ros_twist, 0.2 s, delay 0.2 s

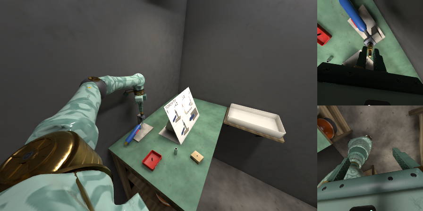R 314 -266 1237, 0 0 -100, 0 -100 0, 110. L 439 634 1074, 2 -1 -100, 63 78 0, 17. Base. Head 48 31. Camera 95 67 1503, 57 63 -52, 74 -67 0

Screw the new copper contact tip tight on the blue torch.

right_twist: {linear: {x: 0.000, y: 0.000, z: 0.000}, angular: {x: 0.00, y: 0.00, z: 0.00}}
right_gripper: {position: 0.110}
left_twist: {linear: {x: -0.001, y: -0.001, z: -0.002}, angular: {x: 0.00, y: 0.01, z: -0.08}}
left_gripper: {position: 0.000}
cmd_vel: {linear: {x: 0.000, y: 0.000}, angular: {z: 0.00}}
head: {pan: 0.00, tilt: 0.00}
